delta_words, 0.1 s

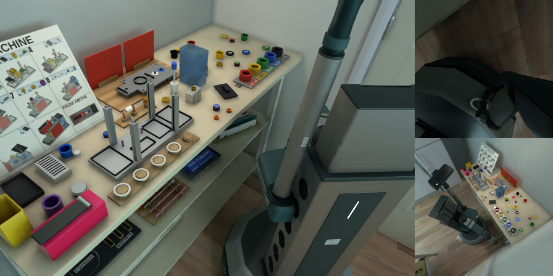R 460 1217 952, -17 9 -98, 2 100 9, 0, tips 17 37 106, 19 52 107, 6 44 66. Base. Camera 1471, 4 66 75, 100 -7 0

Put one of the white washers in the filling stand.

R right 1 up 7 away 1 open 1t500503499i501496498m500500497 B500500500
